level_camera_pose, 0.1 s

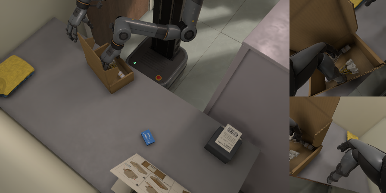R -313 1004 873, 7 100 -6, -71 0 -70, 96, tips 17 -13 122, 29 104 124, 6 107 125, -18 107 121. L -167 1076 738, 6 99 14, 75 -14 65, 75, tips 17 1 123, 27 -88 125, 6 -93 124, -17 -94 121. Base. Camera 1146, 1 89 45, 100 -1 0
R422751468507600494429500430096t500500500i500500500m500500500r500500500 L458769435506599514575486565075t500500500i500500500m500500500r500500500 B500500500

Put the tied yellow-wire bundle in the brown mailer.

Rt500501500i500502499r500500499 L461758435506599514575486565077t500502500i500499500m500503500r500504500
